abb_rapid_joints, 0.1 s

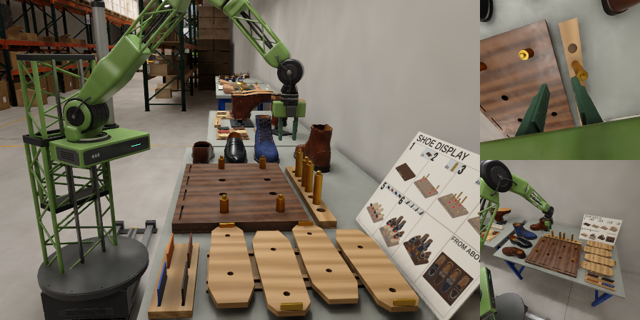R joints -19 41 97 0 43 -108, 843 270 161, -1 0 -100, 80 60 -1, 40. Torso joints 595. Base. Camera 1383 -893 467, -51 81 -29, 84 54 1
MoveAbsJ [-19.0,40.6,96.6,0.2,43.2,-108.1], vmax, fine, tool0;
g_MoveTo 39.8;
Set_torso [594.5];
Set_base [0.0,0.0,0.0];

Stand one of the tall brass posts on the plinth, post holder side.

MoveAbsJ [-19.2,42.9,91.4,0.2,45.7,-108.0], vmax, fine, tool0;
Set_base [0.0,-0.1,0.0];
